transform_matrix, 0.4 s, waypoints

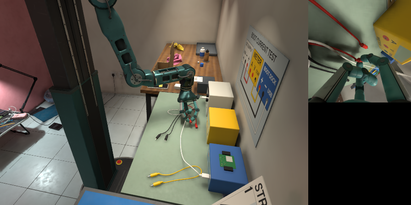R 426 94 37, 26 -60 -76, 30 -70 65, 19, tips 0 29 104, 10 6 150, -11 6 151. Base. Camera 447 -690 629, -22 81 -54, 97 25 -2
matrix: 0.919 0.296 0.261 0.426 0.395 -0.696 -0.600 0.094 0.004 0.655 -0.756 0.037; gripper: 0.019; thumb: 0.000 0.029 0.104; index: 0.010 0.006 0.150; middle: -0.011 0.006 0.151
base: 0.000 0.000 0.000

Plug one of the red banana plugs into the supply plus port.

matrix: 0.669 0.527 0.524 0.428 0.743 -0.479 -0.467 0.134 0.005 0.702 -0.712 0.057; gripper: 0.004; index: -0.004 -0.003 0.141; middle: 0.004 -0.003 0.141
